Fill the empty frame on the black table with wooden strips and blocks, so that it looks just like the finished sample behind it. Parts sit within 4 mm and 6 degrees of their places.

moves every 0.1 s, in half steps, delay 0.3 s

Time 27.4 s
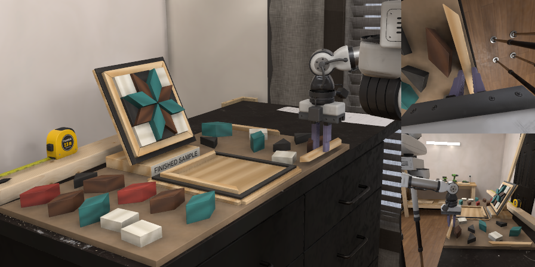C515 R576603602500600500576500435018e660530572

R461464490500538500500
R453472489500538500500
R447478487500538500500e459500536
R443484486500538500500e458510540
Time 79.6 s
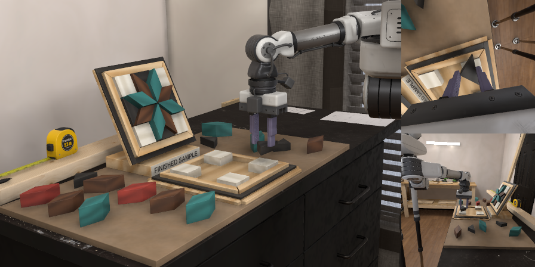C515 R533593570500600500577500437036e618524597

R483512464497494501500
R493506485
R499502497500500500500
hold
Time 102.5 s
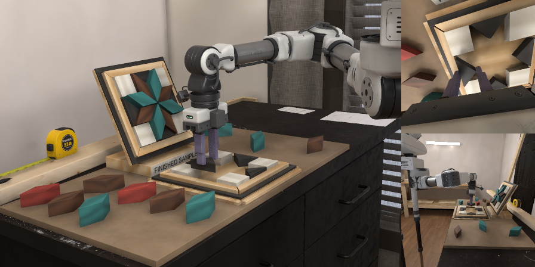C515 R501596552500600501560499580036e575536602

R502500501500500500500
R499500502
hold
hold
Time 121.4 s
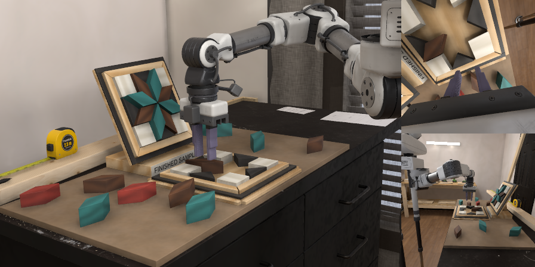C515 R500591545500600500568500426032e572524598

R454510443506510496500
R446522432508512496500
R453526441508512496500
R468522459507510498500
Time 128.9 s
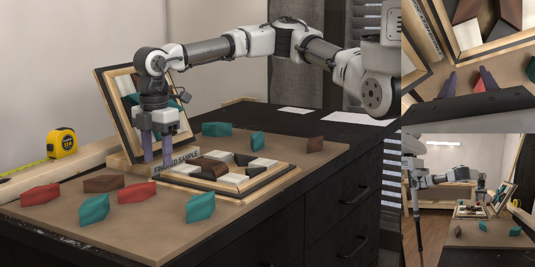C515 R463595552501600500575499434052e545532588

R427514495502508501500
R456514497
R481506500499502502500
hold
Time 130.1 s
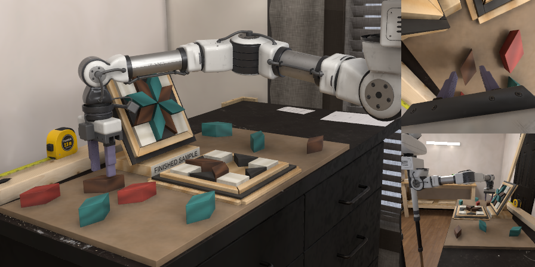C515 R441602550500600500570500429052e527539574

hold
R500500500500500500480
hold
hold
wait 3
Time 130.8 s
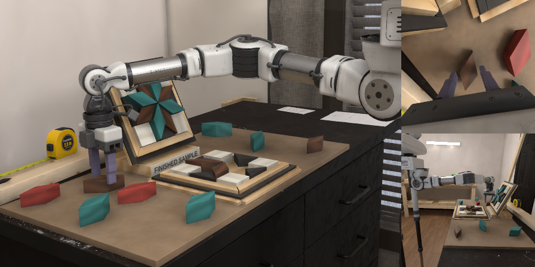C515 R441604550500600500570500429052e527540574

R503496499
R513484494500504500500
R527472489500510500492
R553462487500520500500
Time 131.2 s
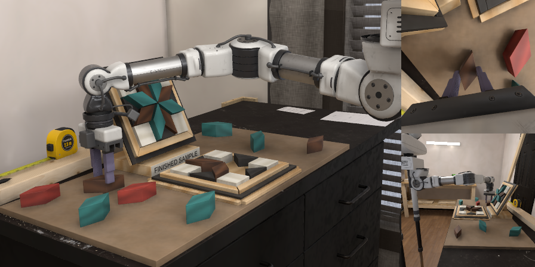C515 R441604550500600500570500429037e527540575

R581460488500528500500
R595464496500528500500
R600472504499526497500
R602478513499524497500
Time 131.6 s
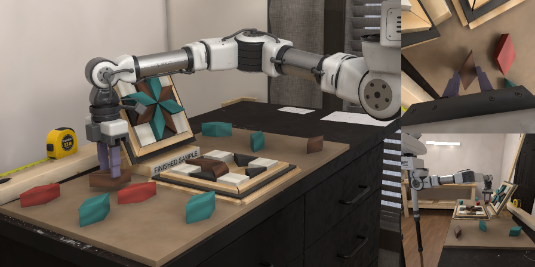C515 R449598548499600500562501421037e535533581

R600482517499524497500
R601486521499524497500
R601488526501524498500e591484537
R601490527500522500500
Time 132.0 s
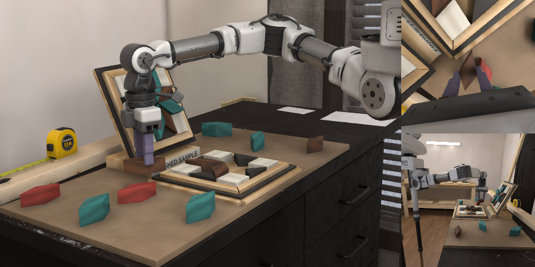C515 R471592549499600500546501411037e553526591

R600492529498522499500
R599496531499524497500
R599500531499524497500
R599502533501516498500
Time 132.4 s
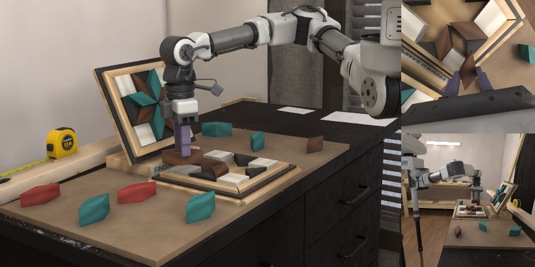C515 R492590554499600500530501405037e574523598

R594506534
R573512526500502500500
R549514518
R524510509
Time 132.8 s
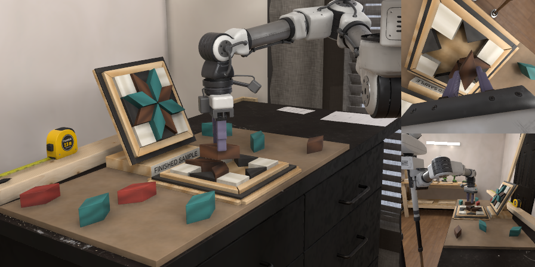C515 R516590562500600501516501401037e597521600

R508504503
hold
hold
R501510503
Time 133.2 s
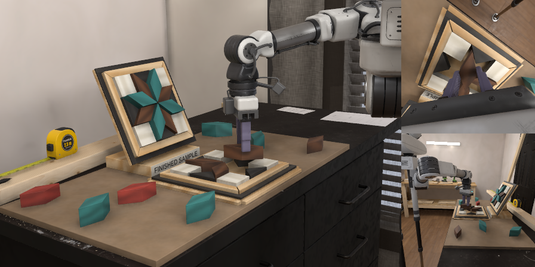C515 R523592564500600501516501401037e605522600

R502520501498500499500
R500524500
R502524501
R506528500
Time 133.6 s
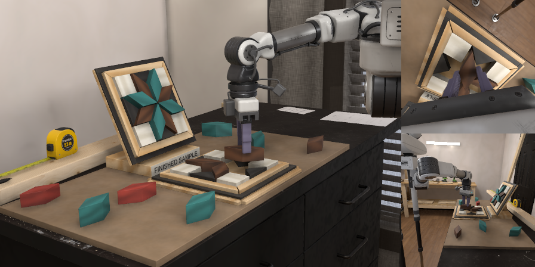C515 R523594564500600500516500401037e605524600

R510530497
R505524498
R502516501
hold
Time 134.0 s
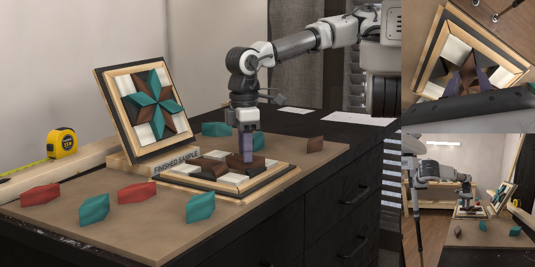C515 R524600564500600500516500401037e605526601

hold
R500502500
hold
R500502500500500500515
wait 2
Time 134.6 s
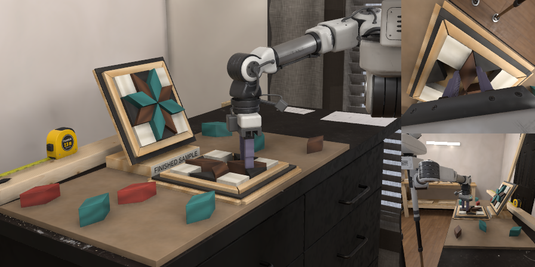C515 R525602564500600500516500401037e605527601

hold
hold
hold
R503488503500498500500
R508470507500494500500
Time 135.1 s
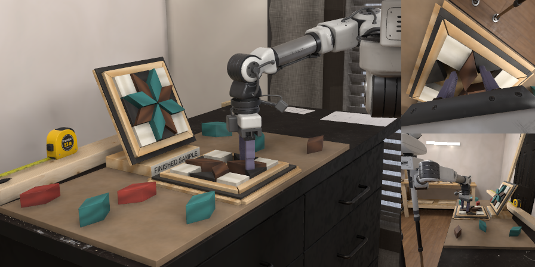C515 R525602564500600500516500401052e605527601

R523460525500490500500
R548462551500486500500
R564470570500486500500
R570482576500486500500
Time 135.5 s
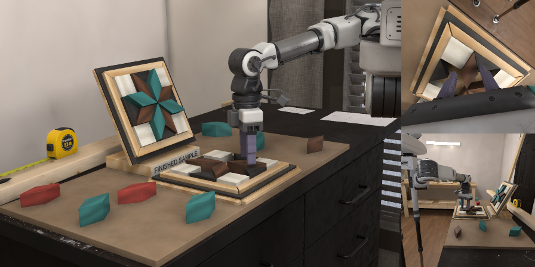C515 R527597567500600500520500402052e609525600

R570492576500488500500
R572500577501490498500e584524466
R572502579501490498500
R572504579500490500500
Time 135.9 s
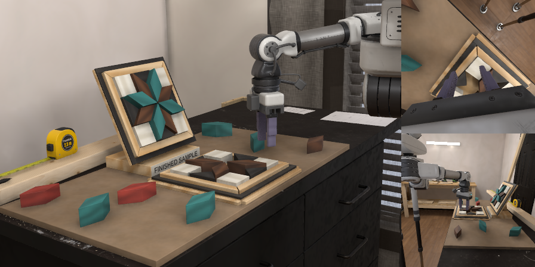C515 R542593582500600500530500405052e631527593

R572508577500490500500
R572510577501490498500
R570512576501488498500
R570514578500486500500
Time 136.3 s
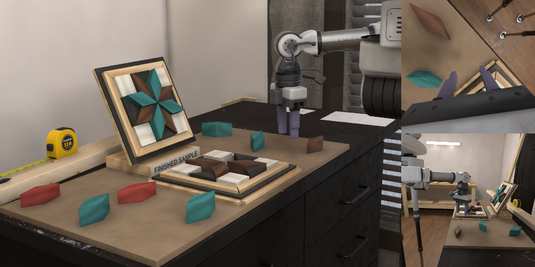C515 R558594599500600500537500407052e647532585

R561514566500486500500
R545514548503486499500
R526510528503490499500
R510504512500496500500
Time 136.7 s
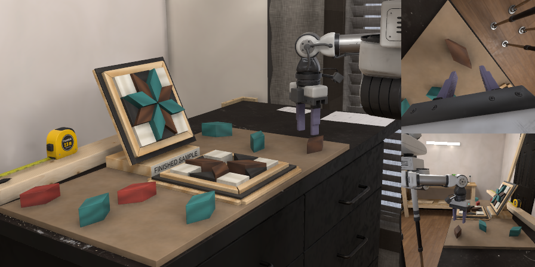C515 R573596615500600499546500411052e655536579

R501500503500498500500
hold
hold
hold
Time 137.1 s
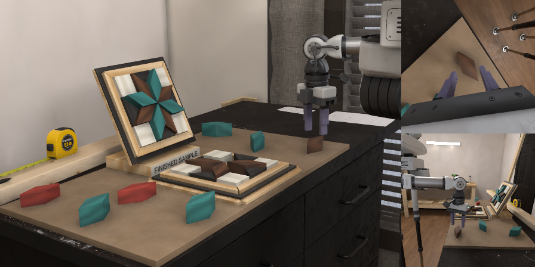C515 R576598619500600500550500413052e656538578

R501516498
R501530498
R500532500500502500500
R498524499
